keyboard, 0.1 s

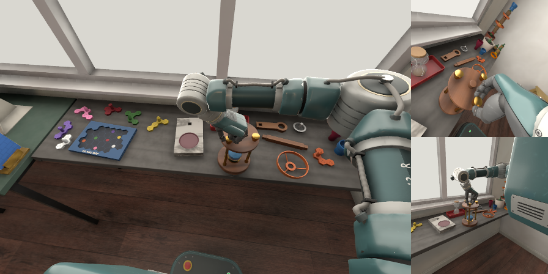R 77 456 340, -1 100 1, 100 1 7, 19, tips 14 29 124, 24 62 125, 6 63 125, -10 43 56, -22 42 50. Base. Camera 656, 0 80 60, 100 0 0

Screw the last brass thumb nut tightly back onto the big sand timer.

> x15
